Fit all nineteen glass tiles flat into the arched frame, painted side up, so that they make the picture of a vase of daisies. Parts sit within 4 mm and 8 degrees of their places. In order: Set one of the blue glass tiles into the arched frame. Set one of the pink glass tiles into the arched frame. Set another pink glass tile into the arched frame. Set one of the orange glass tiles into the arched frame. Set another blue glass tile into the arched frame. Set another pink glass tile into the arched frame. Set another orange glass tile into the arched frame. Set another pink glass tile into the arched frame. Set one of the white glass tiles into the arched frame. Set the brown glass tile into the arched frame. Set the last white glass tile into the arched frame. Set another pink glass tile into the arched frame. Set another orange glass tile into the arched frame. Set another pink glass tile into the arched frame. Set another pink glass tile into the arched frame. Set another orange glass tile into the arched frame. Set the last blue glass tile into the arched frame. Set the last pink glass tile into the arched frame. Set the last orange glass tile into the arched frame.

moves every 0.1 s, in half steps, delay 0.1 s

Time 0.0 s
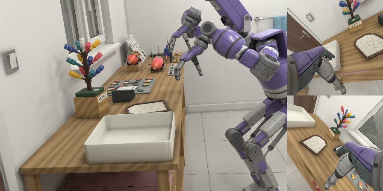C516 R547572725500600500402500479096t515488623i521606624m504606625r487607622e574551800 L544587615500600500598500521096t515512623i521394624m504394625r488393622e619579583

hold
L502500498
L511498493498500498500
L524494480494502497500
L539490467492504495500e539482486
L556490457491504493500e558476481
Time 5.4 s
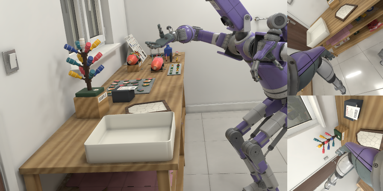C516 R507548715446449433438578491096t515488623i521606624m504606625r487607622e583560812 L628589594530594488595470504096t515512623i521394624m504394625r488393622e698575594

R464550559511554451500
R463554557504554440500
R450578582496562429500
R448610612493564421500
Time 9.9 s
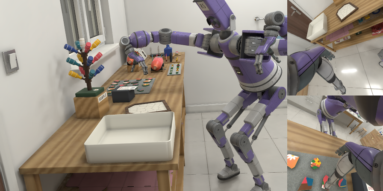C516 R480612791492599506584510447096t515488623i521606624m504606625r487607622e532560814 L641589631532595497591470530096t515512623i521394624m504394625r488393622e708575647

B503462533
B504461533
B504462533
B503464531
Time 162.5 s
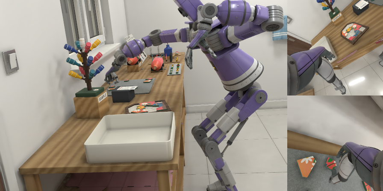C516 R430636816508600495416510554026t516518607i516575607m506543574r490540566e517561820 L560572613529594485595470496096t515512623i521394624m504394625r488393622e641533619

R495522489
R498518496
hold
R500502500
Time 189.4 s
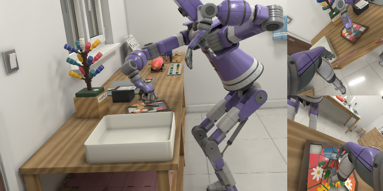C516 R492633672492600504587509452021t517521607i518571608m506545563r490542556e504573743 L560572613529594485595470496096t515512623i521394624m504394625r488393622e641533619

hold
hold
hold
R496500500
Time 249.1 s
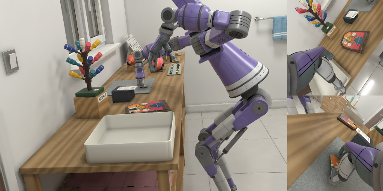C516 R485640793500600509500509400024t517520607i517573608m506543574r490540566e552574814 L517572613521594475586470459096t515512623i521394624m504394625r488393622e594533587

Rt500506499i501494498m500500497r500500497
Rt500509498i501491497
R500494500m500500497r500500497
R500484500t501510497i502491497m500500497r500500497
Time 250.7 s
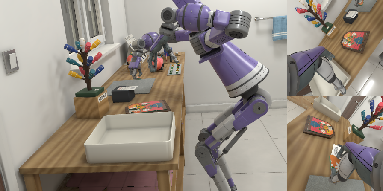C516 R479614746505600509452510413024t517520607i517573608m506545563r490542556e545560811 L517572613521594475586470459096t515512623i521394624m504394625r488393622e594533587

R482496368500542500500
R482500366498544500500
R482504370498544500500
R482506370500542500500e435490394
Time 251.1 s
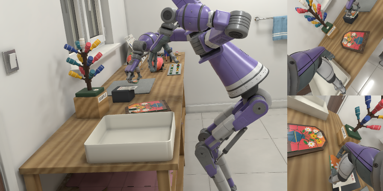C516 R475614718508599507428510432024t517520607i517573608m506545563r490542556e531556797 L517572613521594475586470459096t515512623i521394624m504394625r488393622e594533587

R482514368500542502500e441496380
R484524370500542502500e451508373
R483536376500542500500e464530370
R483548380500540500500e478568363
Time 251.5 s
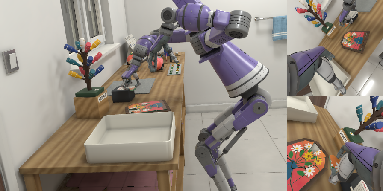C516 R472617689509600504410510457024t517520607i517573608m506545563r490542556e518556771 L517572613521594475586470459096t515512623i521394624m504394625r488393622e594533587

R486556392500536502500e497594375
R490562411500530502500e512584391
R492554439500522500500
R494540457500516500500
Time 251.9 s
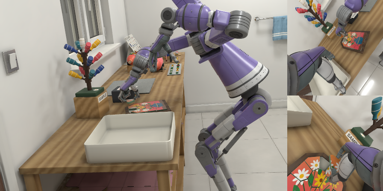C516 R469629667510600502403510479024t517520607i517573608m506545563r490542556e516572745 L517572613521594475586470459096t515512623i521394624m504394625r488393622e594533587

R496528478500510502500
R499522492
R498516500e504518496
R500508502e502514498
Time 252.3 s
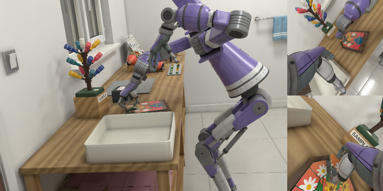C516 R468635663509600501402509485024t517520607i517573608m506545563r490542556e518576736 L517572613521594475586470459096t515512623i521394624m504394625r488393622e594533587

hold
hold
hold
R510498501500498500500
R520498502
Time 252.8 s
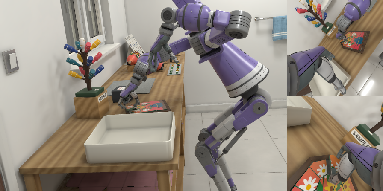C516 R468635663509600501402509485024t517520607i517573608m506545563r490542556e519578736 L517572613521594475586470459096t515512623i521394624m504394625r488393622e594533587

R516500501
hold
hold
hold
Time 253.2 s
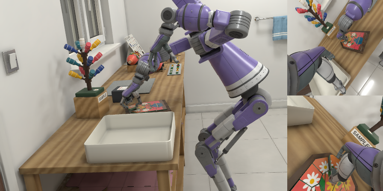C516 R471635663509600501402509484024t517520607i517573608m506545563r490542556e518578737 L517572613521594475586470459096t515512623i521394624m504394625r488393622e594533587

R500506500500498498500
R500510502
R498512502500498500500
R498510500
R502508500
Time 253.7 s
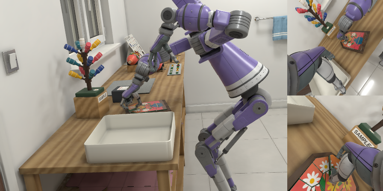C516 R471637663510600502402510483024t517520607i517573608m506545563r490542556e519579737 L517572613521594475586470459096t515512623i521394624m504394625r488393622e594533587

R504506500e504514502
Re506518501
R500504500
hold
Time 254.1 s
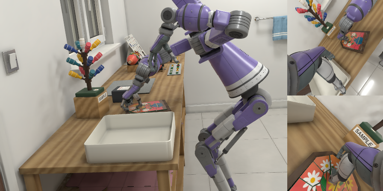C516 R471638663510600502402510483024t517520607i517573608m506545563r490542556e519581737 L517572613521594475586470459096t515512623i521394624m504394625r488393622e594533587

hold
hold
Rt500506499i501495499
Rt501500500i500499500
R500498500t500499500i500501500
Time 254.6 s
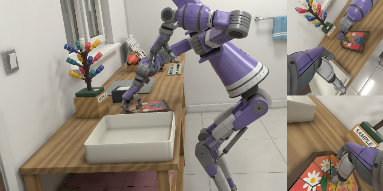C516 R471639663510600502402510483024t517520607i517573608m506545563r490542556e520582737 L517572613521594475586470459096t515512623i521394624m504394625r488393622e594533587

Rt500498500i500502500
Rt499497500i500503500
Rt499496501i499505500m500499502r500499502
Rt499497500m500499506r500499505
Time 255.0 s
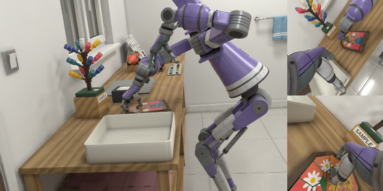C516 R471638663510600502402510483027t517518607i517575608m506545563r490542556e520582737 L517572613521594475586470459096t515512623i521394624m504394625r488393622e594533587

Rm500498507r500498506
Rm500500506r500499506
Rm500500505r500499505
R500496500m500501504
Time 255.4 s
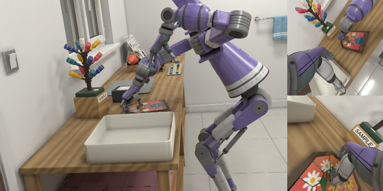C516 R471638663509600502402510483031t516515607i516579608m506543570r490540562e520582737 L517572613521594475586470459096t515512623i521394624m504394625r488393622e594533587

R500486500r500500502
R500476502t500501500
R500468504
R501454514
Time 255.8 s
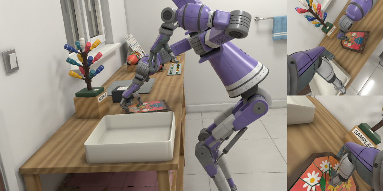C516 R471636663509600501402510483031t516515607i516579608m506544574r490540566e519581738 L517572613521594475586470459096t515512623i521394624m504394625r488393622e594533587

R501436528
R499420550e483450557
R499414572e483432579
R500416590e489422593
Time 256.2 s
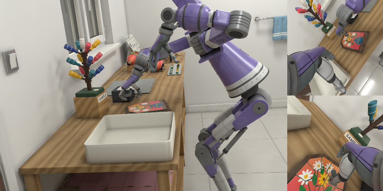C516 R471625668509600501402509483030t516516607i516579608m506544574r490540566e517574745 L517572613521594475586470459096t515512623i521394624m504394625r488393622e594533587

R501424600e501436599
R500436610e513456604
R499448618e522472606
R499462614e527488595
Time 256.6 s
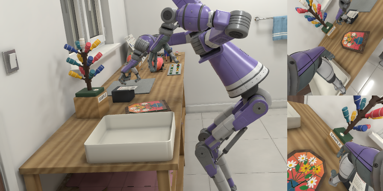C516 R471606691509600501402509483030t516516607i516579608m506544574r490540566e517561766 L517572613521595475586470459096t515512623i521394624m504394625r488393622e594533587

R500474604e532502585
R501488580
R499496556
R499500532
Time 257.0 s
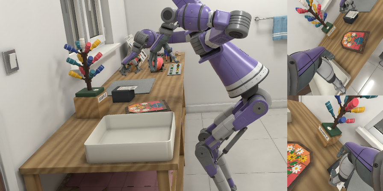C516 R472600712509600501402509483030t516516607i516579608m506544574r490540566e523560784 L517571613521594475586470459096t515512623i521394624m504394625r488393622e594533587

R499498514
R500500504
hold
hold
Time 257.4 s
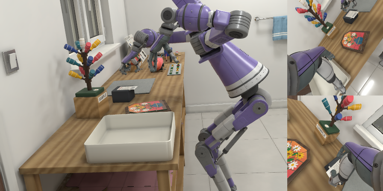C516 R471600717509600501402510483030t516516607i516579608m506544574r490540566e525560788 L517572613521594475586470459096t515512623i521394624m504394625r488393622e594533587

hold
hold
hold
hold
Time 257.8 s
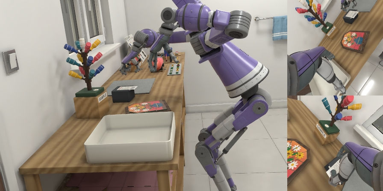C516 R471600717510600502402510483030t516516607i516579608m506544574r490540566e525560788 L517572613521594475586470459096t515512623i521394624m504394625r488393622e594533587

hold
hold
hold
hold
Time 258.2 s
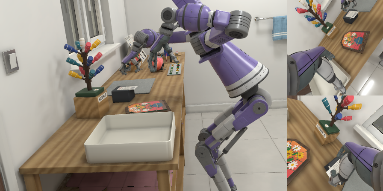C516 R471600717510600502402510483030t516516607i516579608m506544574r490540566e525560788 L517572613521594475586470459096t515512623i521394624m504394625r488393622e594533587

done
